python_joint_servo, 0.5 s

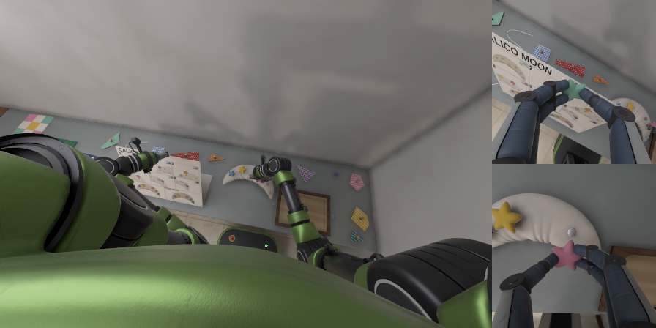R joints -25 -1 91 34 -75 95, 446 -4 103, 17 -5 -98, 20 -98 8, 22, tips 0 -31 145, 12 7 146, -12 9 147. L joints 62 -11 131 63 -110 69, 368 436 332, 57 15 -81, 40 -91 11, 14, tips 0 16 145, 12 -15 146, -12 -15 146. Torso joints 761. Base. Head 11 64. Camera 92 13 985, 43 8 -90, 19 -98 0
right.servo_j([-0.432, -0.012, 1.581, 0.587, -1.314, 1.661])
right.gripper.move(0.022)
right.move_thumb(0.000, -0.031, 0.145)
right.move_index(0.012, 0.007, 0.146)
right.move_middle(-0.012, 0.009, 0.147)
left.servo_j([1.079, -0.199, 2.291, 1.092, -1.925, 1.213])
left.gripper.move(0.014)
left.move_thumb(0.000, 0.016, 0.145)
left.move_index(0.012, -0.015, 0.146)
left.move_middle(-0.012, -0.015, 0.146)
torso.move(0.761)
base.move(0.000, 0.000, 0.000)
head.move(0.193, 1.119)

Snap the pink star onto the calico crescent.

right.servo_j([-0.346, 0.082, 1.378, 0.685, -1.280, 1.537])
right.gripper.move(0.007)
right.move_thumb(0.000, 0.002, 0.132)
right.move_index(0.012, -0.016, 0.133)
right.move_middle(-0.012, -0.015, 0.134)
left.servo_j([1.081, -0.200, 2.292, 1.093, -1.926, 1.212])
left.gripper.move(0.000)
left.move_thumb(0.000, 0.003, 0.140)
left.move_index(0.012, -0.001, 0.140)
left.move_middle(-0.012, -0.003, 0.141)
